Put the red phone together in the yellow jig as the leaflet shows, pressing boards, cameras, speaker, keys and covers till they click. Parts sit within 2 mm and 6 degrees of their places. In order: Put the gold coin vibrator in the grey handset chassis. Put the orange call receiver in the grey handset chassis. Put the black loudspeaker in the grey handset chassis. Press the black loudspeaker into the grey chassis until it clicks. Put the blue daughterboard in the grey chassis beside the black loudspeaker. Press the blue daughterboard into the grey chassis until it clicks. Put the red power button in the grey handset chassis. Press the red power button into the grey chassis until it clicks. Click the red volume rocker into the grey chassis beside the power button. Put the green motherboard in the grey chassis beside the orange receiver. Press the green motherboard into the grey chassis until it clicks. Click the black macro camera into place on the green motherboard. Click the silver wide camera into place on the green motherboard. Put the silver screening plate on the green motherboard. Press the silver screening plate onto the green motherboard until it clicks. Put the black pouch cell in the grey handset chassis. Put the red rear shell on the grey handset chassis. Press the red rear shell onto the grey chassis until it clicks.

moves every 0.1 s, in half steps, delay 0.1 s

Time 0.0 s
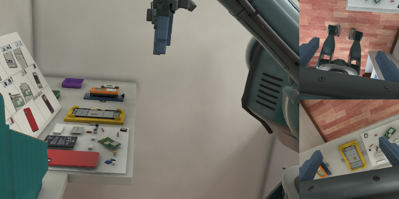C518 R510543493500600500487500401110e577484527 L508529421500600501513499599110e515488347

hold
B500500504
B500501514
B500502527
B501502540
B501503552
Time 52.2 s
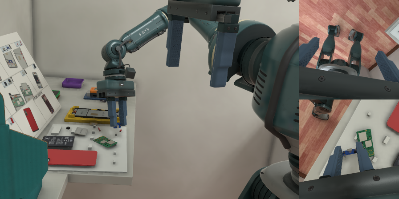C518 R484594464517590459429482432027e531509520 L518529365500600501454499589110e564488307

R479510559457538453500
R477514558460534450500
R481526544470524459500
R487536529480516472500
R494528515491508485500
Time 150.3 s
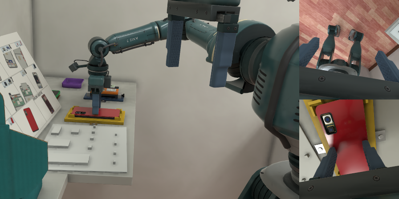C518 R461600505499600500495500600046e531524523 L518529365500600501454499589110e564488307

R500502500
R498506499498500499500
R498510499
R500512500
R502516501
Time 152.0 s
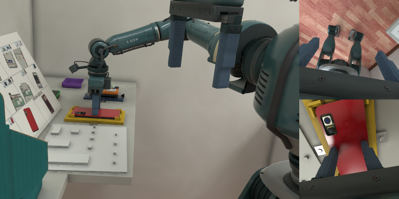C518 R461601505499600500495500600046e531525523 L518529364499600501454499589110e564488307

hold
hold
R498500499
hold
hold
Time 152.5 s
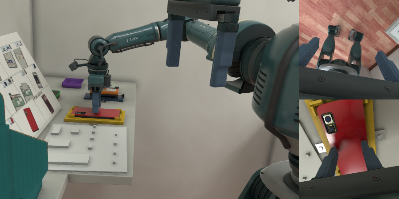C518 R461599505500600500495500600046e531525524 L517529365500600501454499589110e564488307

R500478500500502500540
R500454500500500500540
R509428499500500500540
R520414498500500500540
R551416498500500500540
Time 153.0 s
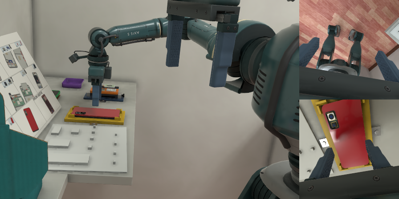C518 R462590505500600500496500600066e534523524 L517529365500600501454499589110e564488307

R582432496500500500535
R596460495
R592486494e586466502
R574500495499498497500e565482500
R552502496
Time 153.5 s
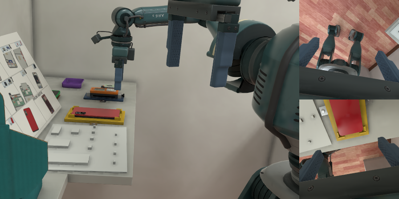C518 R482575504499600500496500600110e553512526 L518529365500600501454499589110e564488307

R527502498
hold
hold
hold
R500500500
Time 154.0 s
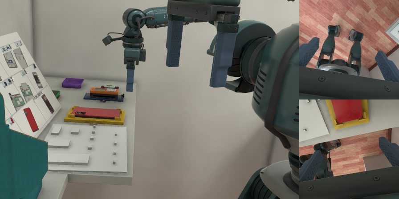C518 R489575504500600500495500600110e560510526 L518529365500600501454499589110e564488307

hold
hold
hold
hold
hold
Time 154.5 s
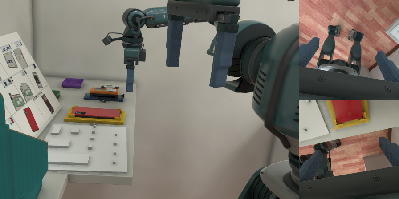C518 R489575504500600500495500600110e560510526 L518529365500600501454499589110e564488307

hold
hold
hold
hold
hold
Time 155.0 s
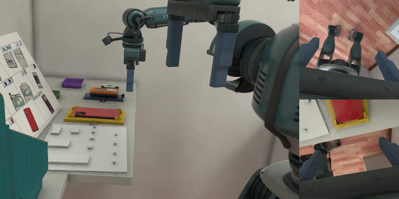C518 R489575504500600500495500600110e560510526 L518529365500600501454499589110e564488307

done
